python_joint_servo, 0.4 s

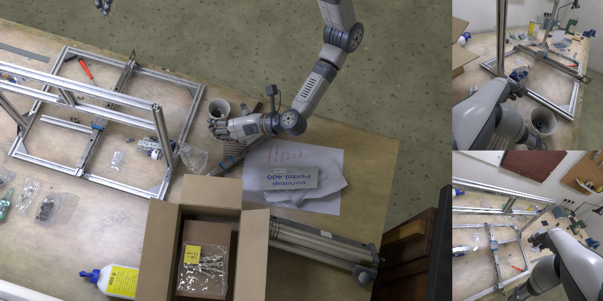R joints 104 22 -89 109 -112 90 -92, 443 9 448, 0 0 -100, 100 0 0, 96, tips 15 -12 123, 21 106 124, 4 106 125, -13 107 122, -28 104 102. L joints -24 12 27 86 85 -64 -36, 288 225 96, 4 -74 -67, -100 -6 1, 94, tips 15 8 124, 21 -102 125, 4 -102 125, -12 -102 122, -28 -101 104. Torso joints 817. Camera 594 728 1321, -19 -31 -93, -88 47 3
right.servo_j([1.821, 0.376, -1.555, 1.909, -1.961, 1.569, -1.611])
right.gripper.move(0.096)
right.move_thumb(0.015, -0.012, 0.123)
right.move_index(0.021, 0.106, 0.124)
right.move_middle(0.004, 0.106, 0.125)
right.move_ring(-0.013, 0.107, 0.122)
right.move_little(-0.028, 0.104, 0.102)
left.servo_j([-0.415, 0.213, 0.473, 1.499, 1.479, -1.113, -0.620])
left.gripper.move(0.094)
left.move_thumb(0.015, 0.008, 0.124)
left.move_index(0.021, -0.102, 0.125)
left.move_middle(0.004, -0.102, 0.125)
left.move_ring(-0.012, -0.102, 0.122)
left.move_little(-0.028, -0.101, 0.104)
torso.move(0.817)

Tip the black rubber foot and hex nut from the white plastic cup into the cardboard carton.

left.servo_j([-0.409, 0.202, 0.462, 1.487, 1.469, -1.100, -0.633])
left.gripper.move(0.085)
left.move_thumb(0.015, 0.004, 0.124)
left.move_index(0.021, -0.096, 0.125)
left.move_middle(0.004, -0.097, 0.125)
left.move_ring(-0.012, -0.097, 0.122)
left.move_little(-0.028, -0.097, 0.106)
